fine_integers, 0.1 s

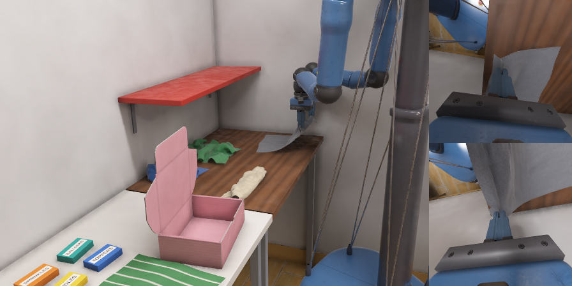R 425 -236 130, 1 -3 -100, 95 31 0, 2. L 363 -36 132, 0 0 -100, 95 31 0, 2. Base. Camera -588 1535 642, 66 -69 -31, -73 -68 -5
42483,-23618,12984,18296,25223,-308,177,36262,-3563,13248,18451,25419,50,241,0,0,0

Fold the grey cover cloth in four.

42487,-23622,13254,18258,25166,-229,373,36167,-3569,13521,18411,25363,129,180,4,12,1
